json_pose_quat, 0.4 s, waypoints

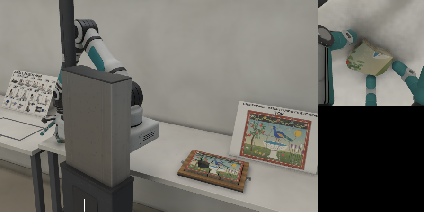R 113 498 24, 0 0 -100, 94 34 0, 73, tips 0 -45 147, 112 -37 129, 26 36 147, -26 36 147, -113 -37 129. Base. Camera -769 -754 746, 77 54 -33, 59 -80 5
{"arm": {"position": [0.113, 0.498, 0.024], "rotation": [0.001, -0.574, -0.819, -0.001], "gripper": 0.073, "thumb": [0.000, -0.045, 0.147], "index": [0.112, -0.037, 0.129], "middle": [0.026, 0.036, 0.147], "ring": [-0.026, 0.036, 0.147], "little": [-0.113, -0.037, 0.129]}, "base": [0.000, 0.000, 0.000]}

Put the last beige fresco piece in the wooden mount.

{"arm": {"position": [0.113, 0.499, 0.023], "gripper": 0.060, "thumb": [0.000, -0.039, 0.147], "index": [0.113, -0.037, 0.129], "middle": [0.023, 0.031, 0.147], "ring": [-0.023, 0.031, 0.147]}}
